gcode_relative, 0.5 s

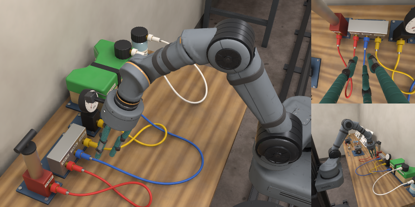R 555 245 100, 30 18 -94, 73 -68 11, 36. Base. Camera 163 832 989, 26 -65 -71, -92 -38 1

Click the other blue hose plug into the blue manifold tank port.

G91 G1 X-68.1 Y0.7 Z29.0 A-0.3 B-0.5 C-0.1 S36.3
